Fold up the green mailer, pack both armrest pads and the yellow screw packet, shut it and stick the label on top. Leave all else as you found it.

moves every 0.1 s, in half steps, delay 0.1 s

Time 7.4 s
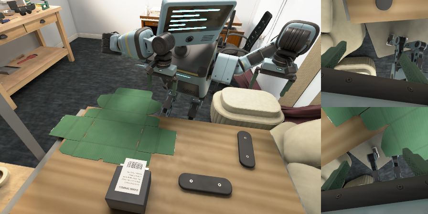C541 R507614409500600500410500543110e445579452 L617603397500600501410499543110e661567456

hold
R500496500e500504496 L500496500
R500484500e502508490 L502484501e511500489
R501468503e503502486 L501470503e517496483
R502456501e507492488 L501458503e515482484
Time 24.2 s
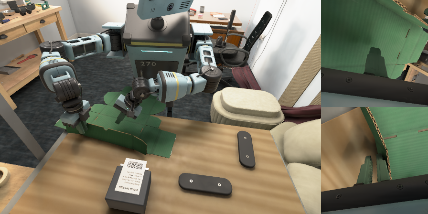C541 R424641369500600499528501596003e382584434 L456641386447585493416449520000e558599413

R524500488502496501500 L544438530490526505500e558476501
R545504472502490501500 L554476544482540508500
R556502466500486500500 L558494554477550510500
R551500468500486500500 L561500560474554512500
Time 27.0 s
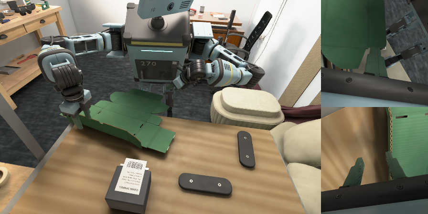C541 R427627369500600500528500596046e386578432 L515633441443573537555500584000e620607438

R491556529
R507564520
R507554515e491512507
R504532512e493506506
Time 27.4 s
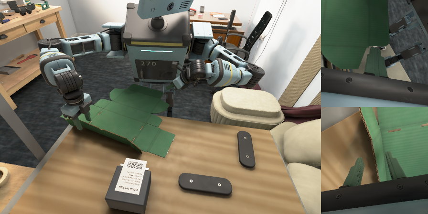C541 R424638374500600500533500594046e379583437 L515633441443573537555500584000e620607438

hold
hold
hold
hold
R500500500500500500460
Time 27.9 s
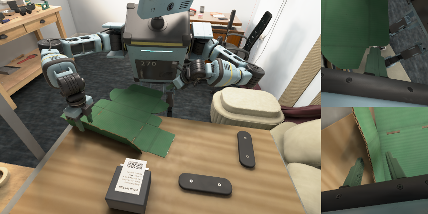C541 R424641376500600500533500594046e378583438 L515633441443573537555500584000e620607437

R500500500500500500460
R500500500500500500461
hold
hold
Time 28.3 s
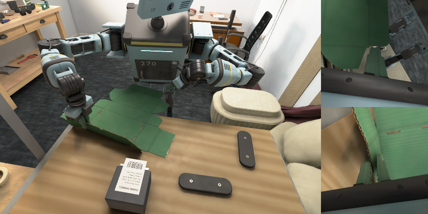C541 R424641376500600500533500594007e378583438 L515633441443573537555500584000e620607437

hold
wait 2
R504502495500498500500
R522502476500492500500
R543502454500484500500
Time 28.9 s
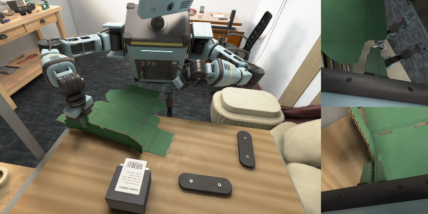C541 R424640375500600500533500594002e378583438 L515633441443573537555500584000e620607437

R554502443500482500500
R552502449500484500500
R531502469500490500500
hold
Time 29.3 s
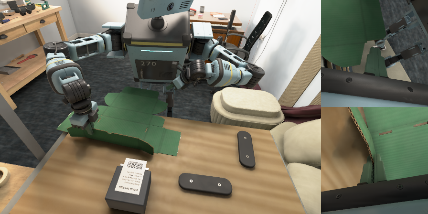C541 R434641365500600501521499598002e390584428 L515633441443573537555500584000e620607437

R501502498497500501500
hold
hold
R508502497
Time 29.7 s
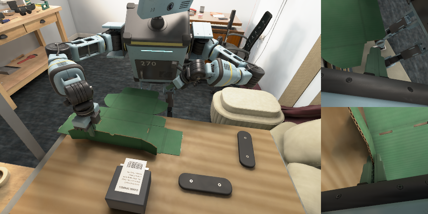C541 R436641364500600500519500598002e392584427 L515633441443573537555500584000e620607437

R515502495
R519502494
R517502496
R511502498
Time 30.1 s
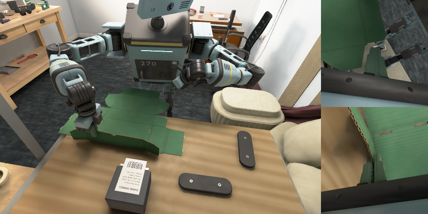C541 R438641363500600500518500598002e394584426 L515633441443573537555500584000e620607437

hold
hold
hold
R500502500500502500533 L504530501
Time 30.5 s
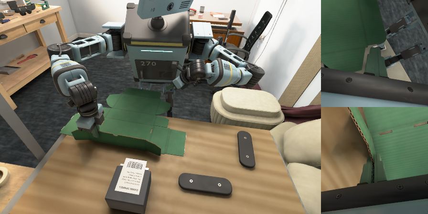C541 R440641363500600500519500598002e395584425 L515633441443573537555500584000e620607437

R502496501 L506554502
R503460508498502495500 L504540501
R505426521497500486500 L502514501
R507442550494500470500e432486549
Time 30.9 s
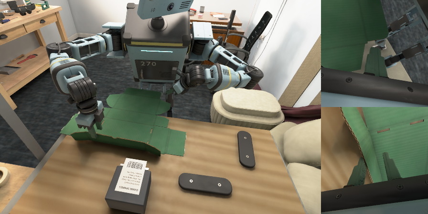C541 R441635364503600499519500598035e394583426 L516640442443573537555500584000e621611440

R512484575492500454500
R512530580491500451500
R510558568492502459500
R508544540497502475500
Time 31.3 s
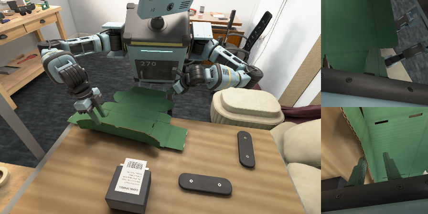C541 R443634379533594493520501598035e376585439 L515640442443573537555500584000e621611440

R504514512
hold
hold
hold
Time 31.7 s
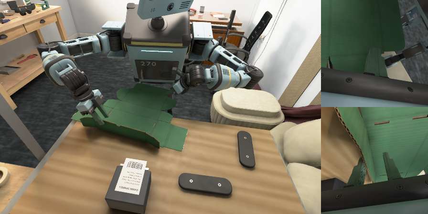C541 R443638382540591491520500598035e371590445 L516640442443573537555500584000e621611440

hold
R500502500
hold
R500502500
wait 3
R507514533500506500464 L516524515500508500500
R514528565500514500500 L533550532500516500500
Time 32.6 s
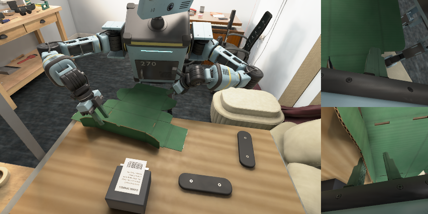C541 R443638382539592492520500598035e371590445 L515640442443573537555500584000e621611440

R517532579501516498500 L540560541500518500500
R518530571501516498500e476504534 L537558538500516500500e523512535
R511538543500510500500 L518566526e510516523
R500550517 L496570516
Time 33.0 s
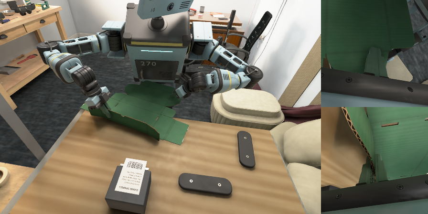C541 R447643396539591487531501595003e366591453 L523652450447573544564500576000e625615447

R499562513 L477552515
R499564513 L469526520
R500560511 L465506523
R501558509 L471494521
